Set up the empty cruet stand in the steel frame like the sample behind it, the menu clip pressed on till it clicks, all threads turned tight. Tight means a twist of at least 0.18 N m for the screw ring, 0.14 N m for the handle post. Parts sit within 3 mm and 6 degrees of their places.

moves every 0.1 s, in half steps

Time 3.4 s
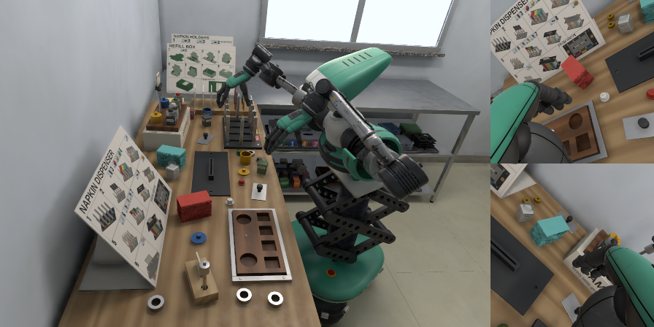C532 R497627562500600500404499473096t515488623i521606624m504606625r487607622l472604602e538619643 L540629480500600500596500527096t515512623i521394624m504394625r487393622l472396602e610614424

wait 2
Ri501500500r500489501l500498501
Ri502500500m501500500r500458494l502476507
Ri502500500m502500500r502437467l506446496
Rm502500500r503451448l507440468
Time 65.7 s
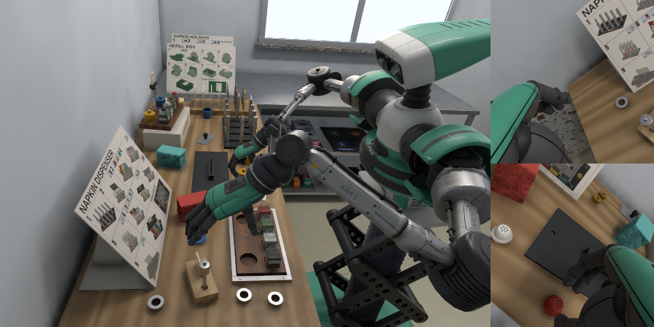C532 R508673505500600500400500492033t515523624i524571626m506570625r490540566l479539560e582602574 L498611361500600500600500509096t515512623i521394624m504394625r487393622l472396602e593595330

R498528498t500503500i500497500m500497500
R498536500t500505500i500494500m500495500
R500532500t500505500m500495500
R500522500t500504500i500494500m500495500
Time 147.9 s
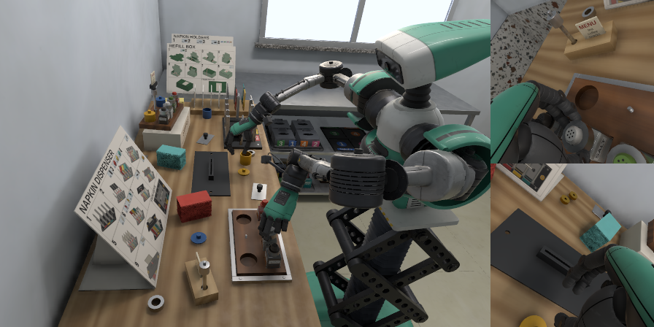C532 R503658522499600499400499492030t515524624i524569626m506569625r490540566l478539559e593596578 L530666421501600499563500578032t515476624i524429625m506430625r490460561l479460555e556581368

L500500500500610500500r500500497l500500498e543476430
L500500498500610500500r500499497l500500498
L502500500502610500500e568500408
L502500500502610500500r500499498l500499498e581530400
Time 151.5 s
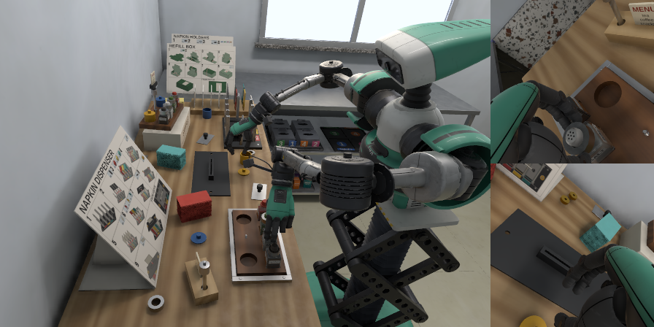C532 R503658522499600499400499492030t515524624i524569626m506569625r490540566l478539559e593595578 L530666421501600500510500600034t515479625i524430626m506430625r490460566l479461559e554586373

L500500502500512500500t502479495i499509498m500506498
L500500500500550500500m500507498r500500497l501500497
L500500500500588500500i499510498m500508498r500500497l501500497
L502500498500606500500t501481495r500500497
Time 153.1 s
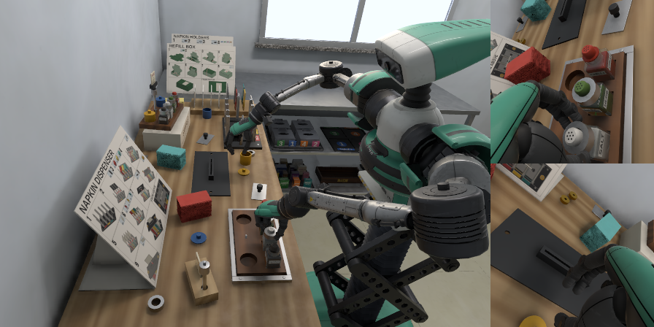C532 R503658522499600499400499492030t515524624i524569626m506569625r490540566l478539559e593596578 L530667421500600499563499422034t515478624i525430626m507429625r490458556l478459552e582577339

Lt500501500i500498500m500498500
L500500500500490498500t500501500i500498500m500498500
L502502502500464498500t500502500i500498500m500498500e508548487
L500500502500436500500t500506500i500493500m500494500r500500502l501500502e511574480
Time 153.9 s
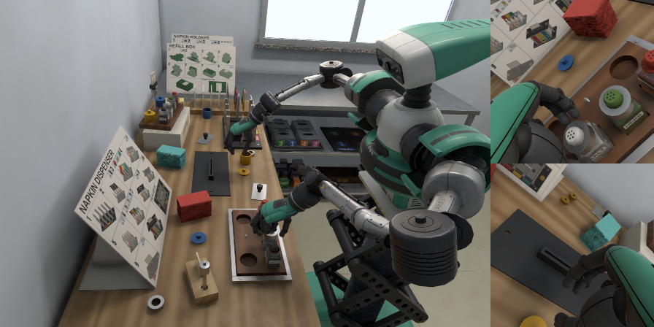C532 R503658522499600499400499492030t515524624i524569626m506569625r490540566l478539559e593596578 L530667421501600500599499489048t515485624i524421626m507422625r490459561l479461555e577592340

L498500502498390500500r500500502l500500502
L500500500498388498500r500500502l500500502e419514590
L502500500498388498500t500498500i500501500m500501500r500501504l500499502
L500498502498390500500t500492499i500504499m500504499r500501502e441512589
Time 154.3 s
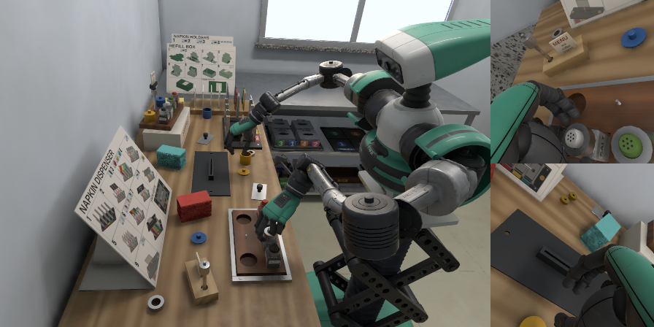C532 R503658522499600499400499492030t515524624i524569626m506569625r490540566l478539559e593595578 L529667421500600501578499563048t515484624i524422626m507422625r490459564l478462558e563597355

L502500502498390498500t500499500i500501500m500501500r500500502e449484586
L500498500498390498500t500493499i500504499m500504499r500499500e456452581
L500498500498408498500t501487498i500507499m499506499r500500497l501499498e469450569
L500498500498450498500t501483497i499509499m499508498r500500497
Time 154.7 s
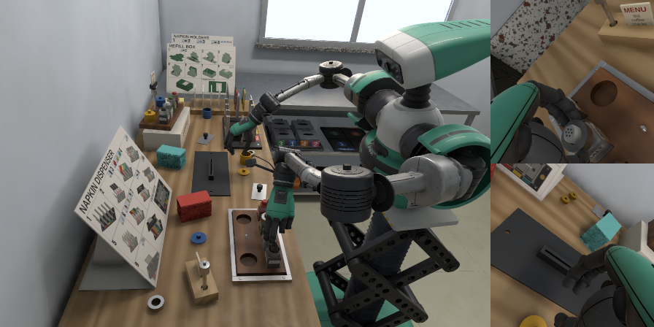C532 R503658522499600499400499492030t515524624i524569626m506569625r490540566l478539559e593596578 L530667421500600500511500599034t515476624i524427625m506427624r490459564l479460558e554591370

L500498500498484498500t500505501i500498501m500498501r500501501l500500501
Lt501508501r500500502
Lt501508501i500497500m500497501r500500502
Lt500503500i500499500m500499500r500500501
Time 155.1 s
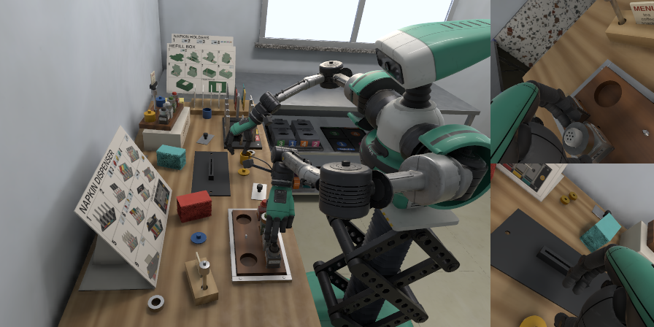C532 R503658522499600499400499492030t515524624i524569626m506569625r490540566l478539559e593596578 L530667421501600499509501600044t515483625i524424625m506424625r490460565l478461559e554590372

L500498500t500499500r500500501
Lt500494500i500505500m500505500
L502498500500502500500t500494500e500488502
Lt500495500i500505500m500505500e499480506
L502500500502502500500t499500500i500505500m500505500
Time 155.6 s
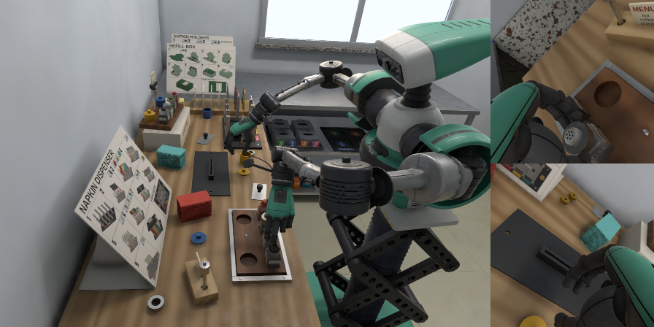C532 R503658522499600499400499492030t515524624i524569626m506569625r490540566l478539559e593595578 L530667421501600499510501600035t515479625i524429626m506429626r490460566l478461560e554588373

Lt501489498i500505499m500505498r500500499l501500499e500486502
Lt502472492i499511497m500511496r500500497l501500497
L500500500500512502500t504459483i498517494m499517492
L500500500500540502500t504460483i497519494m499518492r500500497l501500497
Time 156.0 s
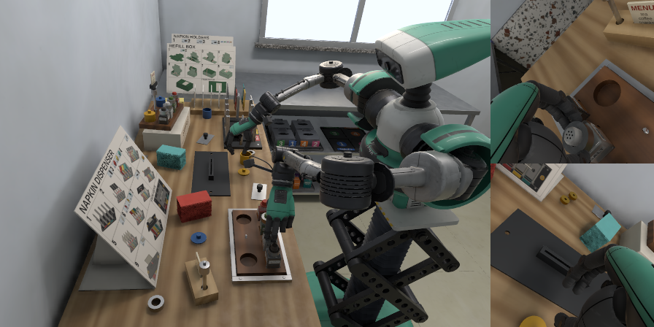C532 R503658522499600499400499492030t515524624i524569626m506569625r490540566l478539559e593596578 L530667421500600500513500599031t515476624i524430625m506430625r490460563l479461557e554586373

L500502500500564500500t504460484i497521494m499520492r500500497
L500502498500576500500t504462484i497521493l500500498
L500502498500574500500r500500497l500500498
L502502498500562500500t503461483l500500498
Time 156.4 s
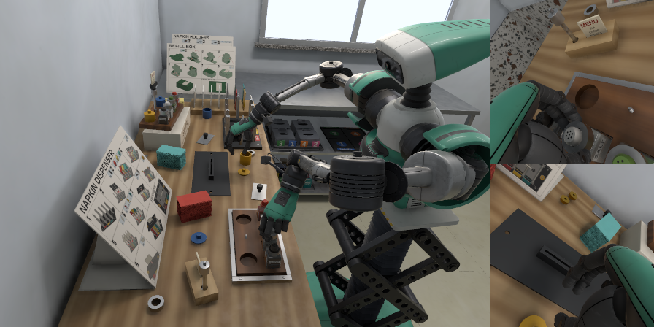C532 R503658522499600499400499492030t515524624i524569626m506569625r490540566l478539559e593596578 L530667421501600500558499581030t517476624i524431625m505431625r490460560l479461555e557582367

L500502498500548500500r500499497l500499498
L500502498500540500500
L500502500500538500500
L500502498500538500500t501461483r499499498l500499498
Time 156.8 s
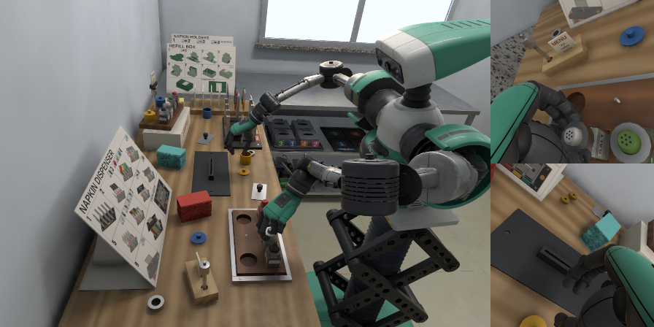C532 R503658522499600499400499492030t515524624i524569626m506569625r490540566l478539559e593596578 L530667421501600500581499559030t517476624i523431625m505431625r490459558l479460553e560580361

L500502498502540500500
L500502498502540500500e523486473
L500502498500540500500m501518493r500498499l500499500
L500502498500540500500
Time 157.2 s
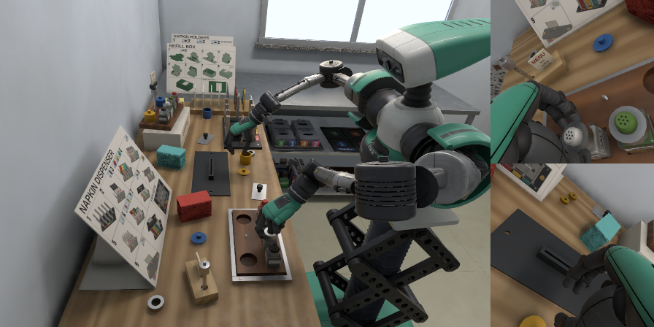C532 R503658522499600499400499492030t515524624i524569626m506569625r490540566l478539559e593595578 L530667421501600500594499533030t517476624i523431625m505431625r490458556l478458551e564577356

L500502500500540500500e525508464
L500502498502538500500e531522459
L500502498502538500500e534526455
L500500500502540500500e535524461
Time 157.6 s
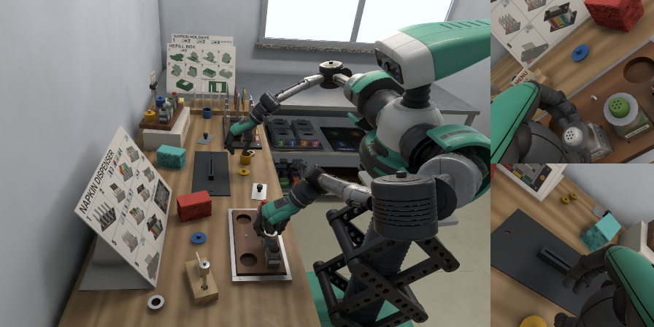C532 R503658522499600499400499492030t515524624i524569626m506569625r490540566l478539559e593596578 L530667421501600500600499506030t517476624i524431625m506431625r490457556l478458551e570580348

L502502500500540500500e535526461
L500502500500540500500t499461484
L500502500502540500500e534518469
L500500500502542500500
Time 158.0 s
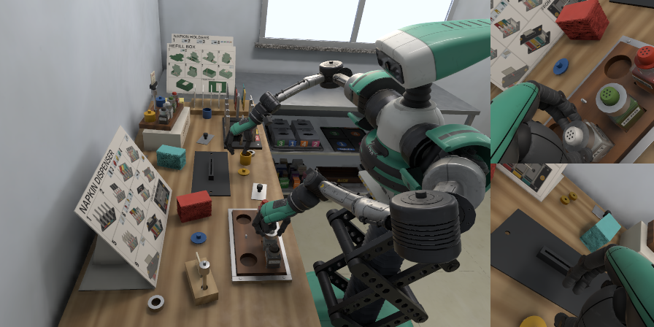C532 R503658522499600499400499492030t515524624i524569626m506569625r490540566l478539559e593595578 L530667421501600499598499481030t519476624i523430625m506432625r490457556l478458551e577584341

L500500500502538500500
L500500502500486500500t495461483e491498505
hold
L500500502
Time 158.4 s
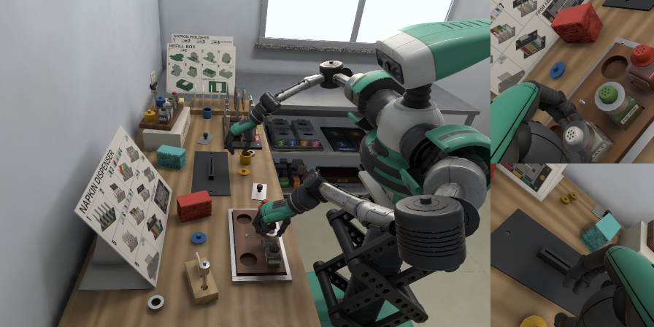C532 R503658522499600499400499492030t515524624i524569626m506569625r490540566l478539559e593596578 L530667421501600500597499477030t517476624i523430625m506432625r490457556l478458551e577584340

hold
hold
L500500500500502500500t497477493i499512497m500510496
L500500500500504500500t500498500i500501500m500501500
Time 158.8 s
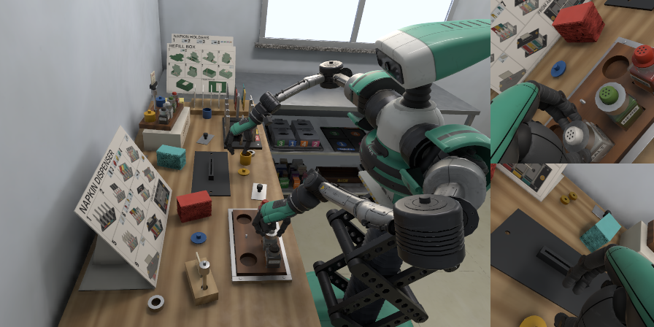C532 R503658522499600499400499492030t515524624i524569626m506569625r490540566l478539559e593596578 L530667421500600500597499477030t517476624i524430625m505432625r490457556l478458551e577584340

Lt500501500i500499500m500499500
Lt500501500i500499500m500499500
Lt499501500i500498500m500498500
Lt499502500i500498500m500498500
Lt498508499i500492500m500492500r500501502l500501501
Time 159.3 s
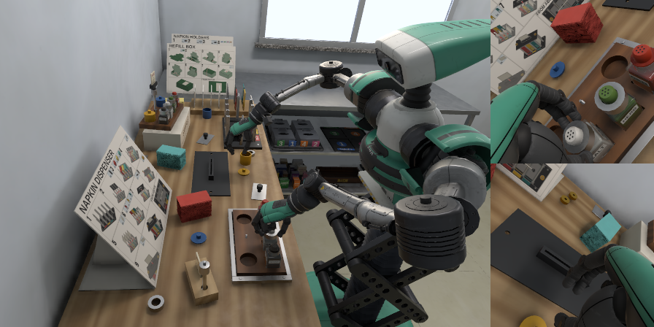C532 R503658522499600499400499492030t515524624i524569626m506569625r490540566l478539559e593596578 L530667421501600500597499476036t518479625i524427625m505429625r490457556l478458551e578584340

Lm501492500r500502506l501502505
L500486500t498504500i500496500m501495500r500501504l500501503
L500468500500496500500r500503504l501501505
L498438500500494500500t499502501i500498500m500497500r500502504l501501504
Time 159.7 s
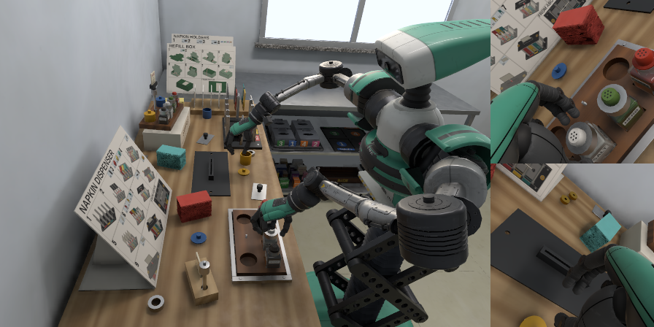C532 R503658522499600499400499492030t515524624i524569626m506569625r490540566l478539559e593596578 L530664421501600500597499477050t516486624i524421625m506422625r490459561l478460555e578583340

Re500500500 L494414497500494500500e520456495
L471412482500494500500r500500502l500500502
L442432459498492498500r500500502l500500501
L415458441500488498500
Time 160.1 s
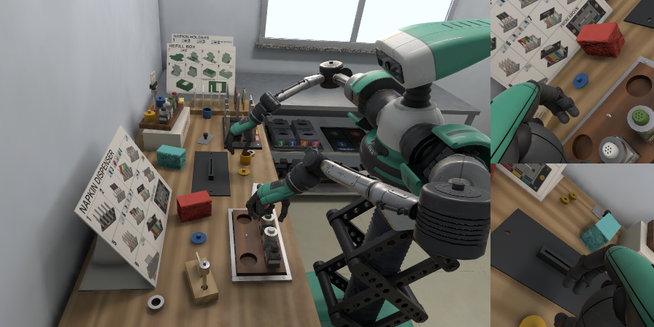C532 R503658522499600499400499492030t515524624i524569626m506569625r490540566l478539559e593596578 L524648417501600500598499482054t515488625i524419625m506419625r490461565l479460559e583576338

L397476429500484500500r500499501
L390488422500482500500r500499501e493500505
L388492422500482500500e484494512
L388496422500482502500e476496517
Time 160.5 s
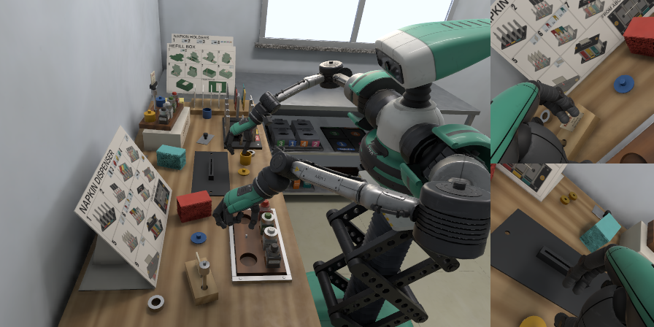C532 R503658522499600499400499492030t515524624i524569626m506569625r490540566l478539559e593595578 L502645402502600500600498493054t515488625i524419625m506419625r490460566l479461559e582576339

L388500422498480502500
L388504420498480502500
L388510422498480502500
L391522424498480502500e447518544
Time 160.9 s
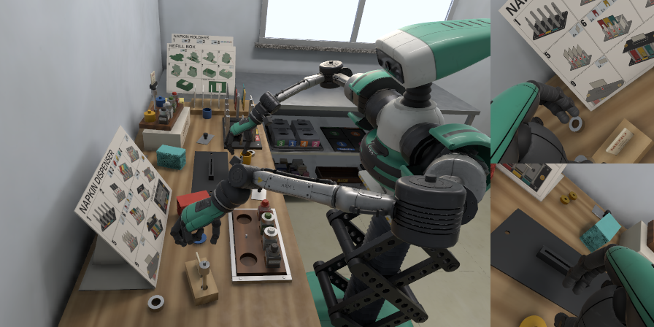C532 R503658522499600499400499492030t515524624i524569626m506569625r490540566l478539559e593595578 L479646386502600500600498507054t515488625i524419625m506419625r490460566l479461559e574578345

L393534426498480502500e443526552
L406558436498482502500
L426582449498484502500
L457604469498486502500
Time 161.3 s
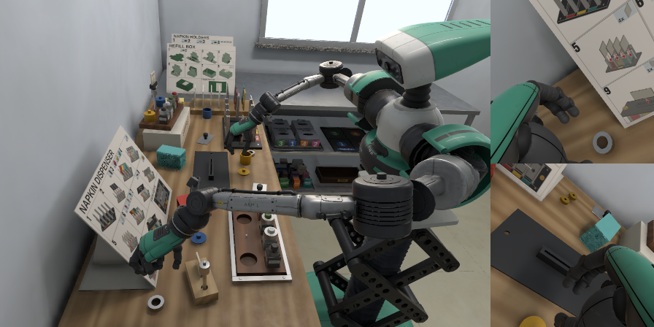C532 R503658522499600499400499492030t515524624i524569626m506569625r490540566l478539559e593596578 L460657372502600500598498520054t515488625i524419625m506419625r490460566l479461559e563586356

L482608486499488504500
L496592499e485542524
L500564502498496502500
L500532502
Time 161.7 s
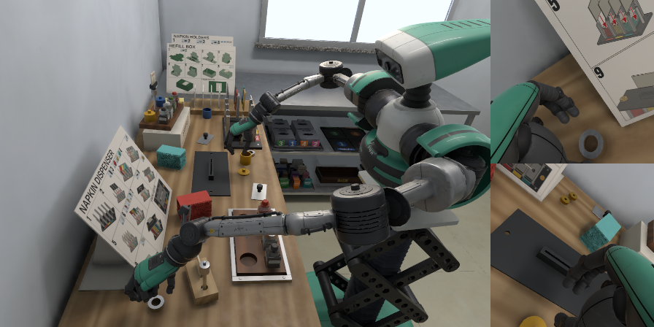C532 R503658522499600499400499492030t515524624i524569626m506569625r490540566l478539559e593595578 L458675370501600499597499525054t515488625i524419625m506419625r490460566l479461559e559595361

hold
hold
hold
L502514500
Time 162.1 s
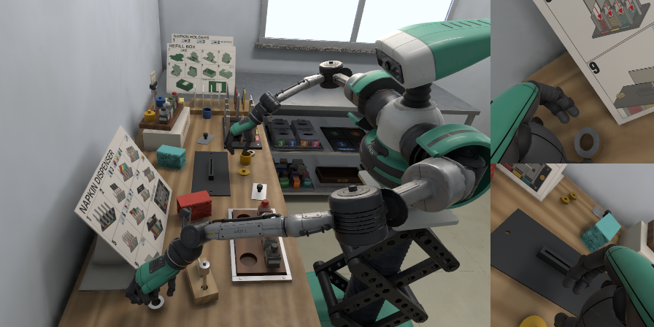C532 R503658522499600499400499492030t515524624i524569626m506569625r490540566l478539559e593595578 L458676371501600499597500526054t515488625i524419625m506419625r490460566l479461559e559596362

L502526500502500500500t500497500i500503500m500503500
L502534500t500495500i500505500m500505500
L500530500i500505500m500505500
L500520500t500495500i500505500m500505500
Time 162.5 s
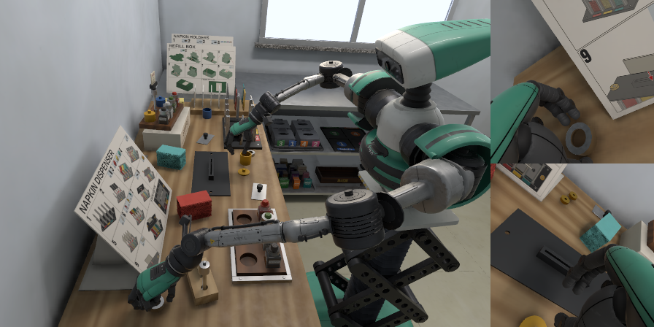C532 R503658522499600499400499492030t515524624i524569626m506569625r490540566l478539559e593596578 L458682370501600500597499526046t515484625i524423625m506423625r490460566l479461559e558600363

Lt500495500i500505500m500505500
Li500505500m500505500
Lt500495500i500505500m500505500
L502500500t500495500i500505500m500505500
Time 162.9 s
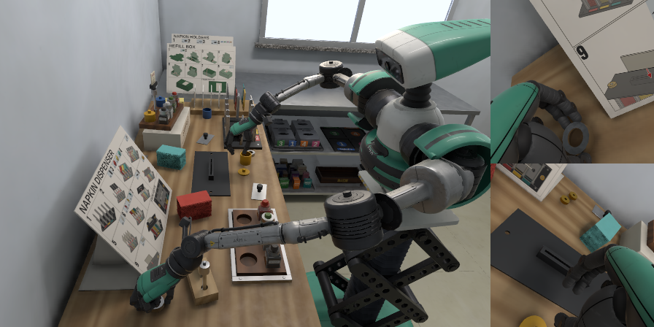C532 R503658522499600499400499492030t515524624i524569626m506569625r490540566l478539559e593595578 L458683370501600500597499526036t515480625i524429625m506429625r490460566l479461559e558601363

Lt500498499i500501500m501500500
Lt500492498i499503499m500503499r500500499
Lt501484496i499506498m500506497r500500497l500500497
Lt501480495i499509498m499509497l501500497
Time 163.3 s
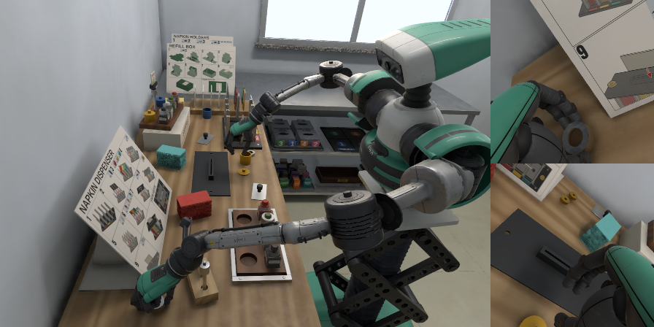C532 R503658522499600499400499492030t515524624i524569626m506569625r490540566l478539559e593595578 L458683370501600500597499526033t515478624i524430625m506430625r490460565l479461559e558601363

Lr500500497
L500496500i499510498r500500497l501499498
L500482500500498500500m500509497l500500498
L500460500500494500500r500500497l500500498
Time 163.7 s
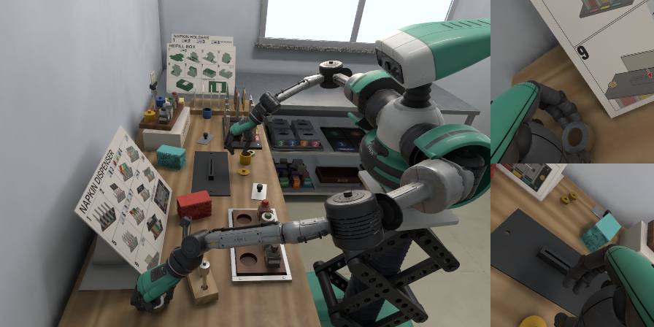C532 R503658522499600499400499492030t515524624i524569626m506569625r490540566l478539559e593596578 L458682370501600500597499526032t515477624i524430625m506430625r490460561l479460555e558600363

L502426502500488500500r500500497l500500498e506450485
L507398507500482500500e508434483
L521394521500478500500t502482496r500499498l500499498e513428480
L540410541500474500500
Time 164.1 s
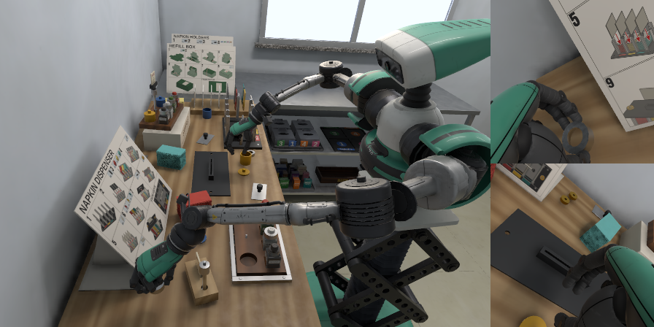C532 R503658522499600499400499492030t515524624i524569626m506569625r490540566l478539559e593596578 L460664372500600500593500537032t515477624i524430625m506430625r490460558l479460553e560588359

L563440564500470498500
L582464582500466498500r499499498l500499499
L593486588500464498500e505462505
L598496585500464498500e498468514
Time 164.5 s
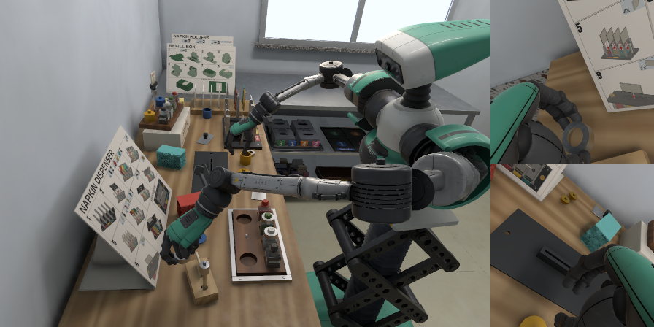C532 R503658522499600499400499492030t515524624i524569626m506569625r490540566l478539559e593596578 L475656387499600500582500558032t516477624i524430625m506430625r490459556l478458551e563578357

L607500576500462498500r500498499e498476512
L614500565500462498500e499478510
L622502550500464498500e502486502
Re500498500 L624500538502466498500e506486497
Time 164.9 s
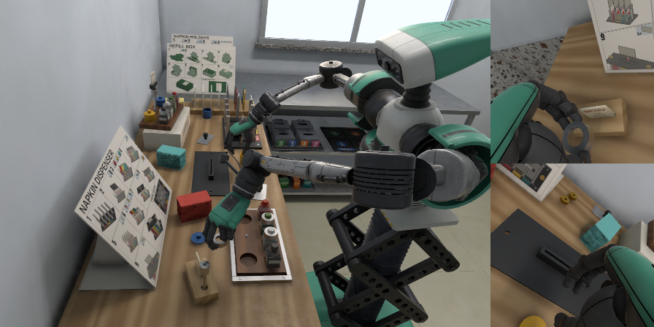C532 R503658522499600499400499492030t515524624i524569626m506569625r490540566l478539559e593595578 L494655400499600500566501575032t516477624i524430625m506430625r490457556l478458551e563574359

L631504525501466496500e509488493
L629504517499470496500
L617504512500476498500
L598510509500482498500
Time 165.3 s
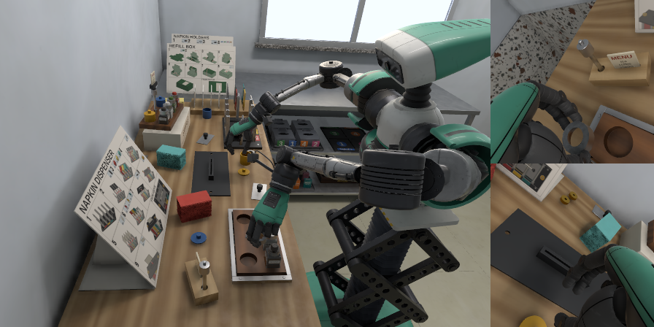C532 R503658522499600499400499492030t515524624i524569626m506569625r490540566l478539559e593596578 L523656405499600500547500588032t516477624i524430625m506430625r490457556l478458551e565572357

L563518505499488496500
L531524502
L510518501
hold
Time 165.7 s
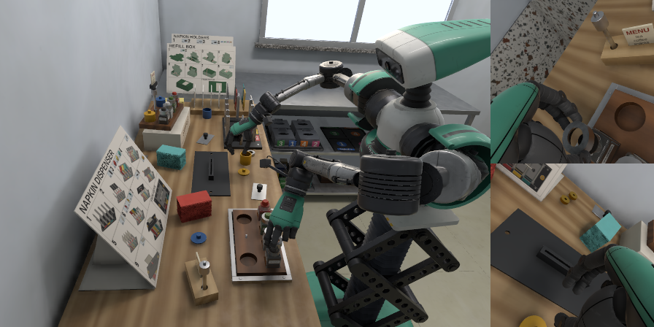C532 R503658522499600499400499492030t515524624i524569626m506569625r490540566l478539559e593596578 L531659405500600500542500591032t516477624i524430625m506430625r490457556l478458551e565574356

hold
hold
L500500500500500502500
R500500500 L502504500e498498502
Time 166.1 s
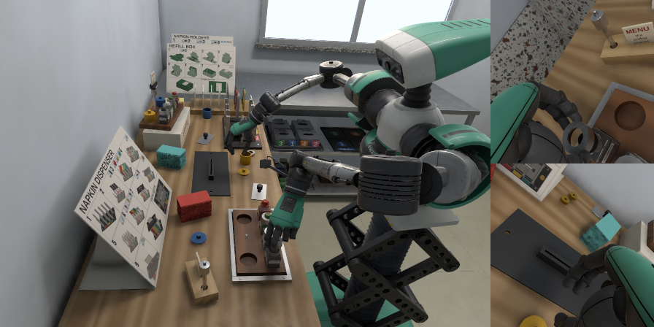C532 R503658522499600499400499492030t515524624i524569626m506569625r490540566l478539559e593596578 L531660406500600500542500591032t516477624i524430625m506430625r490457556l478458551e565575356

L502506500501500504500e498496500
L502508500t500482496e498500502
L500510500
L500512500
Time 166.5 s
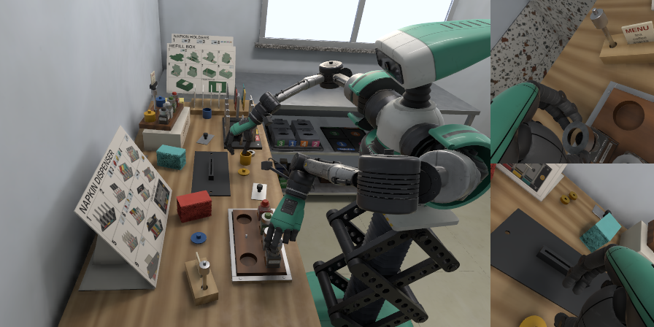C532 R503658522499600499400499492030t515524624i524569626m506569625r490540566l478539559e593596578 L532661405498600500542501591032t515477624i524431625m506430625r490457556l478458551e564575357

L500512500
L502512500
L500512500
L500510500
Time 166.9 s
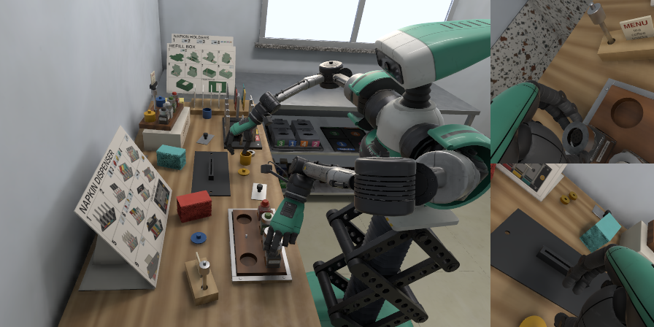C532 R503658522499600499400499492030t515524624i524569626m506569625r490540566l478539559e593596578 L532664405498600500542501591032t515477624i524431625m506430625r490457556l478458551e563576357

L500510500
L500508500
hold
hold
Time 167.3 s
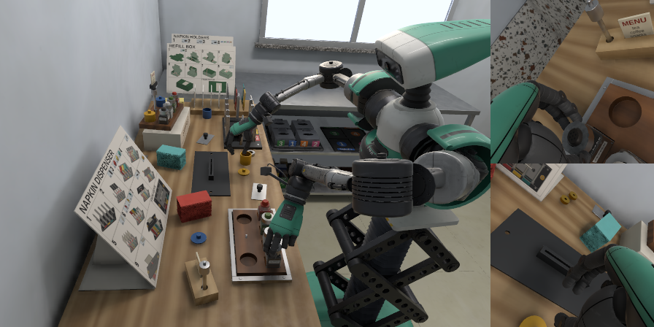C532 R503658522499600499400499492030t515524624i524569626m506569625r490540566l478539559e593596578 L531666406498600500542501591032t515477624i524431625m506430625r490457556l478458551e563577358

L500502500502542500500e522506469
L500502500502586500500e551518430
L502502500502610500500e578534407
L504502499500612502500e599552400
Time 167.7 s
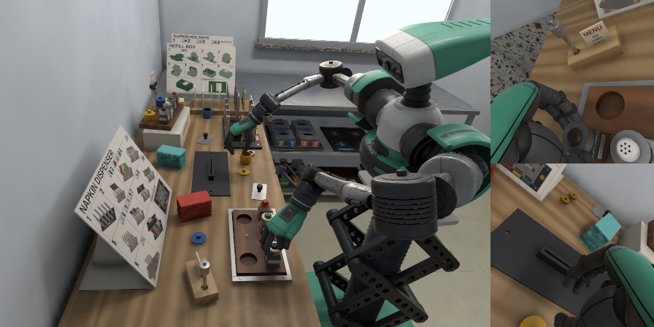C532 R503658522499600499400499492030t515524624i524569626m506569625r490540566l478539559e593596578 L531666406499600502573500568032t515477624i524431625m506430625r490457556l478458551e572580346

L502500502500612502500e618556401
L502500502502612502500e621550423
L502502500502606502500
L502502500502600502500
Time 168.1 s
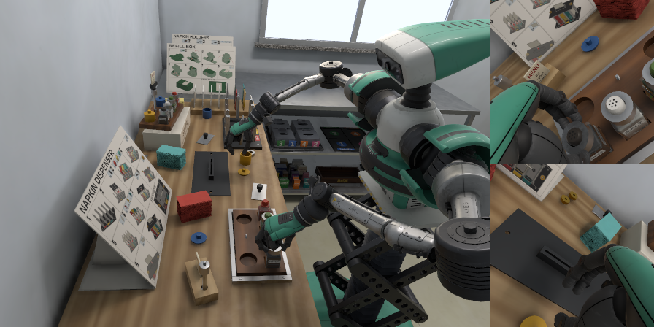C532 R503658522499600499400499492030t515524624i524569626m506569625r490540566l478539559e593596578 L532666406501600502600499497032t515477624i524431625m506430625r490457556l478458551e593589330

L502502500502590502500
L502502500502580502500
L500502500502572502500
L500500500502568500500
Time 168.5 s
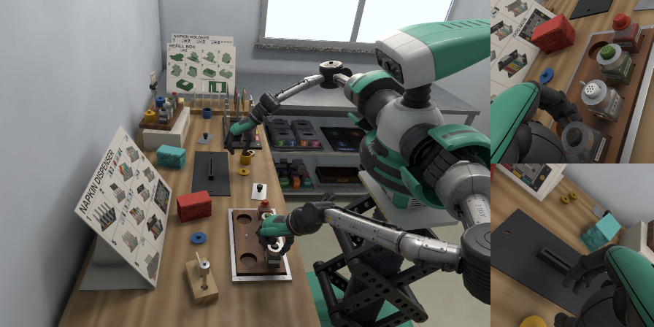C532 R503658522499600499400499492030t515524624i524569626m506569625r490540566l478539559e593596578 L532666406501600502576500435032t515477624i524431625m506430625r490457556l478458551e599588328

L500500500502568500500e488508504
L500502500500568500500
L500502500500572500500
L500502500500586500500t502482496m501508498
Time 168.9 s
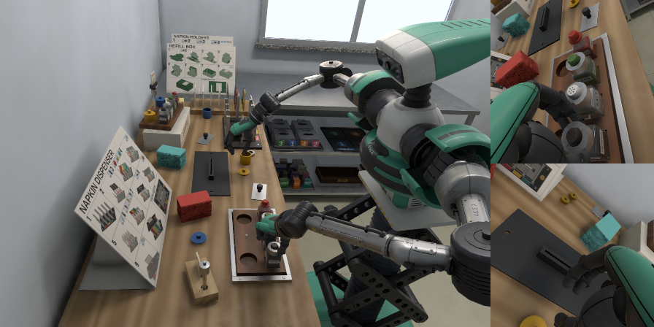C532 R503658522499600499400499492030t515524624i524569626m506569625r490540566l478539559e593596578 L532666406502600501537500407032t515477624i524431625m506430625r490457556l478458551e595589330

L500500502502600500500
L500500502502608500500
L500502502502610500500e418506550
L500502502500610500500
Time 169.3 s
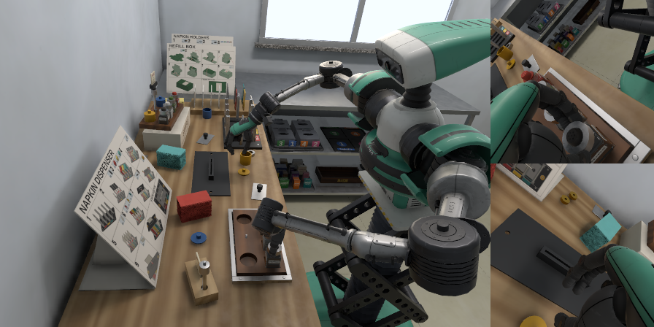C532 R503658522499600499400499492030t515524624i524569626m506569625r490540566l478539559e593596578 L532666406502600501465501406032t516477624i524431625m507431625r490457556l478458551e581592337

L500500500498612500500e418500566
L502502500498612500500
L502502500498612500500e431496572
L502502500498612500500
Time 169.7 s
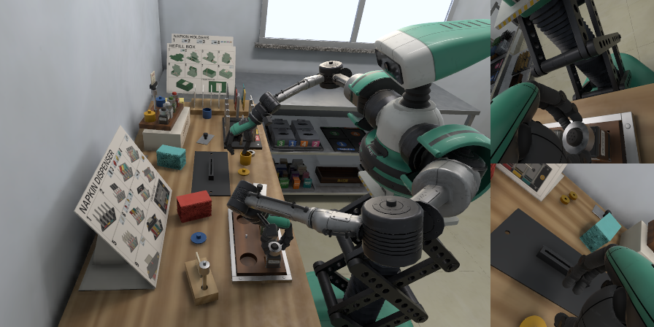C532 R503658522499600499400499492030t515524624i524569626m506569625r490540566l478539559e593596578 L532666406501600500409501459032t516478624i524431625m507431625r490457556l478458551e567592350

L500502500496612501500e452490565
L500502500496612501500
L500500500496602501500t500487497i498507498m500505498e472482546
L502502500498564500500t500496500i499502500m500502500
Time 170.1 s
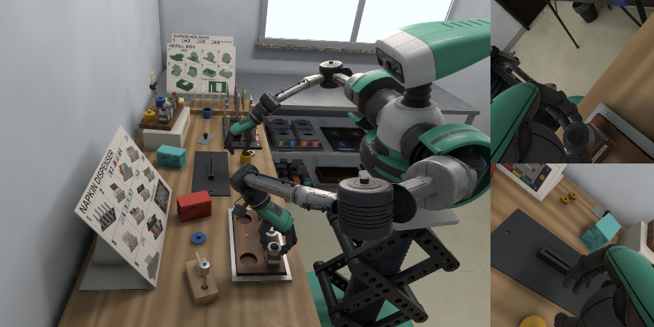C532 R503658522499600499400499492030t515524624i524569626m506569625r490540566l478539559e593595578 L532666406501600499406501533032t517478625i524431625m507431625r490457556l478458551e559590361

L500500498498526500500t499501500i500499500m500499500
Lt499501500m500498500
L500502498496492503500t499501500i500498500m500497500
L500500500498452500500t500502500i500498500m500497500
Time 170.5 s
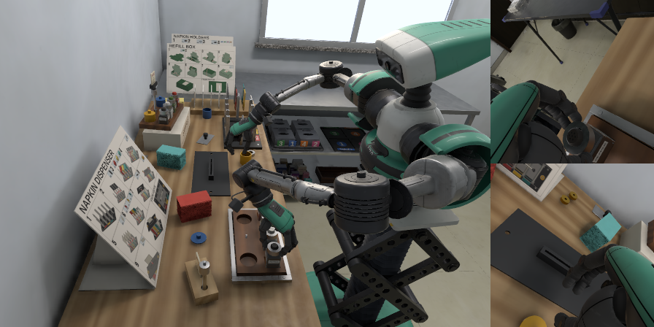C532 R503658522499600499400499492030t515524624i524569626m506569625r490540566l478539559e593595578 L532666406500600498409501542036t517480625i524429625m507429625r490457556l478458551e558589362

L500500500500410500500t499506500i500493500m500494500r500501502l500501501
L497498496500390500500m500494500r500502504l501502503e532512451
L499500496500388500500t499503500r500503505l501503504
L500498498500388500500r500501506l501501505e548502439
